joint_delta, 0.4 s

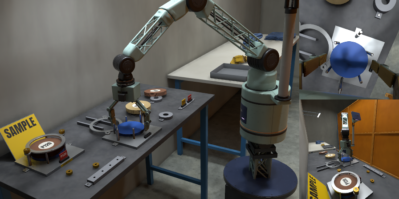R joints -27 49 80 0 51 -39, 845 409 888, 0 0 -100, -91 41 0, 176. Torso joints 66. Base. Camera 736 1901 1619, 0 -93 -36, -100 2 -6

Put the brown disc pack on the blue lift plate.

R500490498500511500501 B500500500
